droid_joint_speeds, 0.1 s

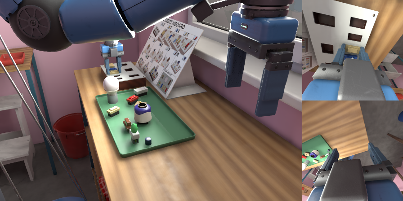R joints 9 26 89 0 -115 -9, 570 -294 279, 0 0 -100, 0 -100 0, 94. L joints 41 2 81 0 -84 -119, 354 456 58, 0 0 -100, -98 -21 0, 44. Torso joints 831. Base. Camera 356 -625 457, 14 87 -46, 99 -17 -2

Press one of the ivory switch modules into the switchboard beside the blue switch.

[0.00, 0.00, 0.01, 0.00, 0.00, 0.00, 0.00, 0.00, -0.01, 0.01, 0.00, 0.00, 0.00, 0.41, 0.000, 0.000, 0.000, 0.00]
